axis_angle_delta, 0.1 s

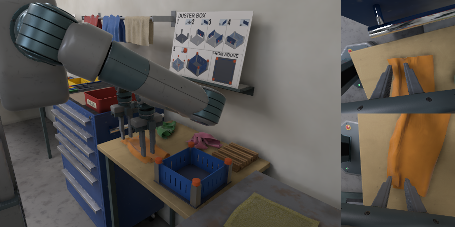R 432 -12 886, 0 -1 -100, 100 3 0, 33. L 427 190 886, 0 0 -100, 100 2 0, 30. Base. Camera -32 -847 1428, 54 77 -36, 82 -57 1

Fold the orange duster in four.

right position: 0.0 0.0 -1.4; rotation: 0.50 -0.78 -0.38 0.2
left position: -0.1 0.0 -1.4; rotation: -0.39 -0.29 0.88 0.1
base: 0.0 0.0 0.0
